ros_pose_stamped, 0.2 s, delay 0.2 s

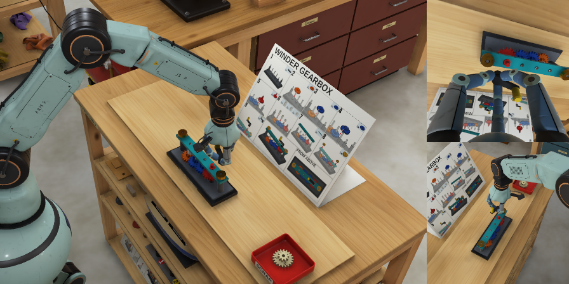R 455 -250 135, 5 5 -100, 42 91 6, 13, tips 0 -14 144, 11 7 143, -13 8 144. Base. Camera -288 -1023 1222, 49 53 -69, 75 -66 2
pose: {position: {x: 0.4551, y: -0.2500, z: 0.1353}, orientation: {x: 0.216, y: 0.976, z: 0.029, w: 0.019}}
gripper: {position: 0.0127}
thumb: {thumb_x: 0.0000, thumb_y: -0.0145, thumb_z: 0.1438}
index: {index_x: 0.0112, index_y: 0.0066, index_z: 0.1431}
middle: {middle_x: -0.0134, middle_y: 0.0078, middle_z: 0.1441}
base: {forward: 0.0000, left: 0.0000, turn_left: 0.000}

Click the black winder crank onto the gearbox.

pose: {position: {x: 0.4424, y: -0.2311, z: 0.1308}, orientation: {x: -0.114, y: 0.993, z: 0.005, w: 0.001}}
gripper: {position: 0.0196}
thumb: {thumb_x: 0.0000, thumb_y: 0.0114, thumb_z: 0.1268}
index: {index_x: -0.0188, index_y: -0.0105, index_z: 0.1165}
middle: {middle_x: 0.0174, middle_y: -0.0110, middle_z: 0.1175}
base: {forward: 0.0001, left: 0.0000, turn_left: 0.000}
